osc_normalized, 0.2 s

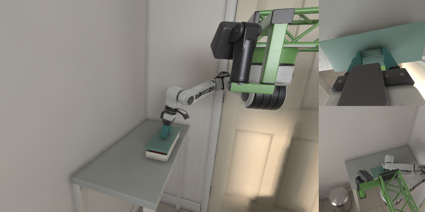R 715 -126 78, 18 0 -98, 0 -100 0, 59. Camera 509 640 434, 30 -92 -25, -95 -32 4

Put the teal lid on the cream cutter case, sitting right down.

[-0.006, 0.002, -0.048, 0.000, 0.000, 0.000, -0.14]
